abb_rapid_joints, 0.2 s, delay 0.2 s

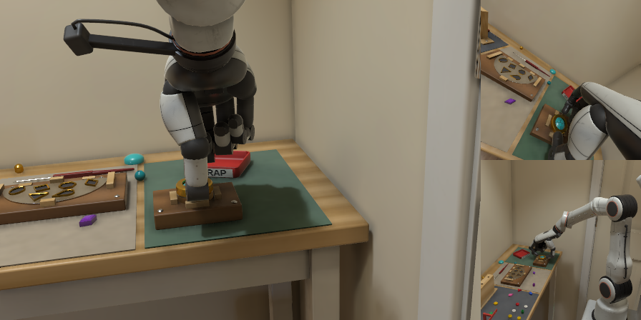R joints 41 0 120 30 43 -81, 509 -253 32, 1 0 -100, 100 -1 1, 28, tips 23 32 155, 23 101 156, 9 62 105, -14 57 94, -31 55 84. Torso joints 325. Camera -144 -270 289, 94 -5 -33, -8 -100 -6
MoveAbsJ [41.1,0.5,120.1,30.5,42.8,-80.9], vmax, fine, tool0;
g_MoveTo 28.1;
Set_thumb [23.0,32.2,154.7];
Set_index [23.3,101.0,156.1];
Set_middle [8.9,62.1,105.2];
Set_ring [-13.7,57.0,93.6];
Set_little [-30.5,55.3,84.4];
Set_torso [325.4];

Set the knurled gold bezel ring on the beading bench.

MoveAbsJ [41.1,0.5,120.1,30.6,42.8,-80.9], vmax, fine, tool0;
g_MoveTo 18.5;
Set_thumb [24.0,39.2,154.7];
Set_index [24.4,95.4,156.1];
Set_middle [8.9,62.1,105.3];
Set_ring [-13.8,56.9,93.6];
Set_little [-30.4,55.3,84.0];
